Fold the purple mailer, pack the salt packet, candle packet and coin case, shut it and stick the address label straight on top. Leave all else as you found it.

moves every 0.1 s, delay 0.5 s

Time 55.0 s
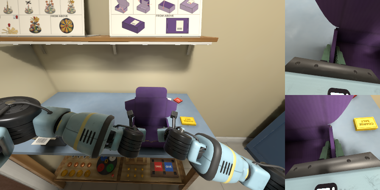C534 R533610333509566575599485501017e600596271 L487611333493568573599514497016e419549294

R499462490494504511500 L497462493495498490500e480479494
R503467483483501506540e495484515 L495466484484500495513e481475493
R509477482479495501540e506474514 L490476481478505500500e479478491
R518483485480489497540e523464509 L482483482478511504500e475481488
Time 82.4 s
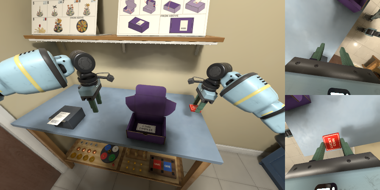C534 R574590351486599502518500598049e609562282 L446579338500600500508500400050e395532282

R479501449e528500478
R477501450e522500481
R473502453e513504487
R467502460e504505495
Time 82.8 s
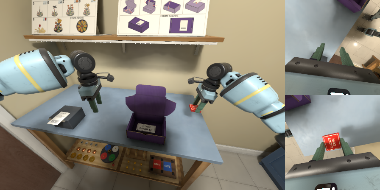C534 R573590350486599502518500598049e609562281 L446579338500600500508500400050e395532282

R457501477
R449501495
R445502506
R446502510500500501500
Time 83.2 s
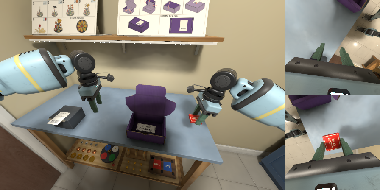C534 R563591326487599503518500598049e621562272 L446579338500600500508500400050e395532282

R446501511
R447502511
R447502513
R449505514e454495517
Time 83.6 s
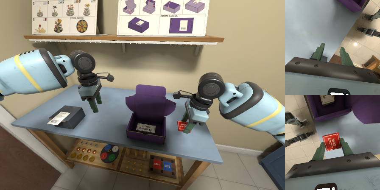C534 R545592321487599502518500598049e615564277 L446579338500600500508500400050e395532282

R459518513e464501510
R470531513
R485534509
R496529505500500500515
